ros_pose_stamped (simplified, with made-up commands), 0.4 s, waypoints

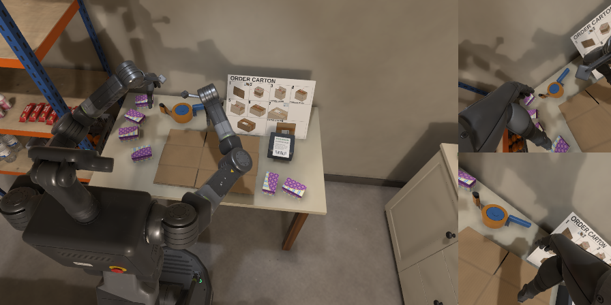R 642 -203 1010, -12 0 -99, 99 -3 -12, 96, tips 15 -12 123, 21 106 124, 4 106 125, -13 107 122, -28 104 102. L 575 13 1174, 0 0 -100, -100 0 0, 96, tips 15 12 123, 21 -106 124, 4 -106 125, -13 -107 122, -28 -104 102. Base. Camera -278 -391 2047, 57 6 -82, 11 -99 0
right_pose: {position: {x: 0.6421, y: -0.2029, z: 1.0097}, orientation: {x: -0.716, y: -0.696, z: 0.043, w: 0.044}}
right_gripper: {position: 0.0960}
right_thumb: {thumb_x: 0.0149, thumb_y: -0.0121, thumb_z: 0.1230}
right_index: {index_x: 0.0211, index_y: 0.1057, index_z: 0.1242}
right_middle: {middle_x: 0.0040, middle_y: 0.1064, middle_z: 0.1253}
right_ring: {ring_x: -0.0125, ring_y: 0.1067, ring_z: 0.1216}
right_little: {little_x: -0.0282, little_y: 0.1044, little_z: 0.1022}
left_pose: {position: {x: 0.5749, y: 0.0127, z: 1.1742}, orientation: {x: -0.707, y: 0.707, z: 0.001, w: 0.001}}
left_gripper: {position: 0.0960}
left_thumb: {thumb_x: 0.0151, thumb_y: 0.0120, thumb_z: 0.1231}
left_index: {index_x: 0.0211, index_y: -0.1057, index_z: 0.1242}
left_middle: {middle_x: 0.0040, middle_y: -0.1062, middle_z: 0.1253}
left_ring: {ring_x: -0.0125, ring_y: -0.1069, ring_z: 0.1215}
left_little: {little_x: -0.0281, little_y: -0.1044, little_z: 0.1022}
base: {forward: 0.0000, left: 0.0000, turn_left: 0.000}

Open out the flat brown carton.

right_pose: {position: {x: 0.6593, y: -0.1891, z: 0.8798}, orientation: {x: -0.718, y: -0.694, z: 0.045, w: 0.045}}
right_thumb: {thumb_x: 0.0149, thumb_y: -0.0120, thumb_z: 0.1231}
right_index: {index_x: 0.0211, index_y: 0.1056, index_z: 0.1243}
right_ring: {ring_x: -0.0126, ring_y: 0.1067, ring_z: 0.1216}
left_pose: {position: {x: 0.5745, y: 0.0126, z: 1.1745}, orientation: {x: -0.707, y: 0.707, z: 0.001, w: 0.001}}
base: {forward: 0.0000, left: -0.0001, turn_left: 0.000}
